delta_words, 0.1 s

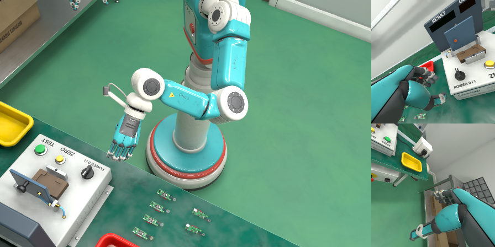R -175 554 725, 0 100 0, -94 0 -34, 63, tips 10 -8 81, 14 69 82, 3 70 83, -8 70 80, -19 69 68. L -85 657 378, -36 93 -8, 9 12 99, 25, tips 10 -13 82, 14 -48 83, 3 -48 83, -8 -49 80, -18 -50 72. Camera 1535, 9 82 57, 99 -11 0

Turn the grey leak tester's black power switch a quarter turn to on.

R right 0 tipaway 0 L left 23 up 1 near 9 tipaway 3 ccw 13 tipleft 2 open 1t500500500i500500500m500500500r500500500l500500500
